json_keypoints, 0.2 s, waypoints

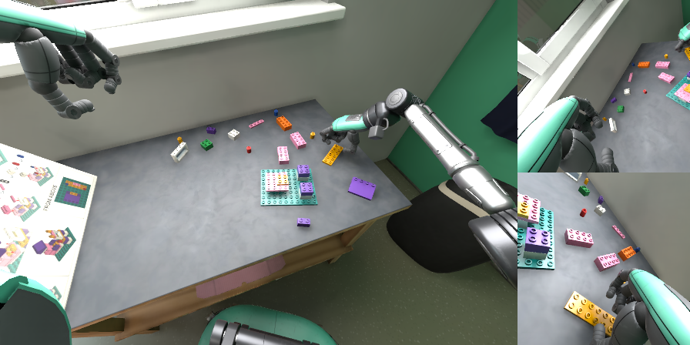R 672 -114 32, 0 1 -100, 44 90 1, 25, tips 17 19 107, 17 75 107, 6 43 75, -10 40 66, -22 40 60. L 379 300 351, 0 0 -100, -100 0 0, 19, tips 17 -23 107, 17 -70 108, 7 -44 74, -10 -40 66, -21 -39 59. Base. Head 12 40. Camera 175 18 507, 59 16 -79, 20 -98 -5
{"right": {"points": [672.6, -115.5, 152.0, 662.3, -134.8, 31.8, 682.2, -94.0, 32.1], "thumb": [16.6, 18.8, 106.5], "index": [16.5, 75.2, 107.3], "middle": [5.9, 43.2, 74.5], "ring": [-9.7, 40.0, 66.4], "little": [-21.7, 39.5, 59.8]}, "left": {"points": [379.0, 299.7, 470.7, 359.4, 299.7, 350.8, 398.3, 299.6, 350.7], "thumb": [17.3, -23.2, 106.6], "index": [17.2, -70.5, 108.2], "middle": [6.5, -43.7, 74.5], "ring": [-9.6, -40.2, 66.0], "little": [-21.2, -39.0, 59.4]}, "base": [0.0, 0.0, 0.000], "head": [0.210, 0.697]}

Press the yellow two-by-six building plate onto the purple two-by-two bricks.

{"right": {"points": [672.0, -116.7, 127.2, 661.3, -136.0, 7.1, 681.5, -95.1, 7.4], "thumb": [16.7, 18.7, 106.5], "index": [16.1, 75.6, 107.8], "middle": [5.9, 43.2, 73.7], "ring": [-9.7, 40.1, 66.4], "little": [-21.5, 39.5, 60.0]}, "left": {"points": [379.2, 299.7, 470.7, 359.6, 299.7, 350.7, 398.4, 299.5, 350.7], "thumb": [17.2, -22.6, 106.6], "middle": [6.6, -43.7, 73.7], "ring": [-9.7, -40.1, 66.0], "little": [-20.9, -39.1, 59.4]}}
